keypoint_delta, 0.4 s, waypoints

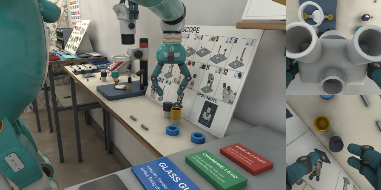R 86 213 697, 0 100 -1, -100 0 9, 44, tips 0 -31 145, 12 30 146, -12 30 147. L -66 -18 1067, 0 100 0, -47 0 88, 92, tips 0 54 146, 12 -55 147, -12 -54 147. Base. Camera 305, 0 31 95, 100 0 0

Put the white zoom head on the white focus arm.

R500500500504500499495500500t500500500i500500500m500500500 L479490420507501484493500510t500466496i500528498m500528498
